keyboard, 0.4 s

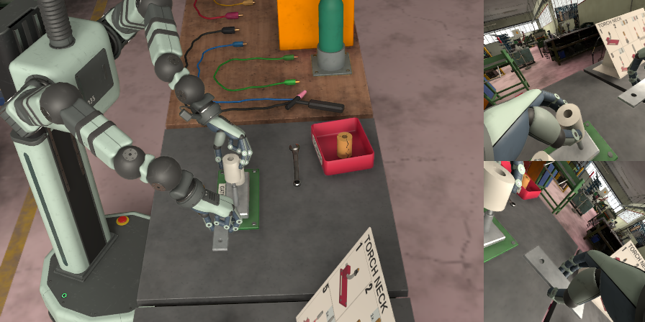R -135 1108 1086, 1 100 1, 100 -1 0, 26, tips 14 19 105, 20 58 106, 5 58 105, -8 36 47. L -114 1091 1272, -5 84 -53, -100 -1 7, 33, tips 12 -15 105, 20 -60 105, 5 -61 105, -9 -36 47. Base. Camera 1247, -5 65 76, 100 8 0

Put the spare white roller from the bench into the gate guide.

R> x15 L> d1 f5 s1 x15
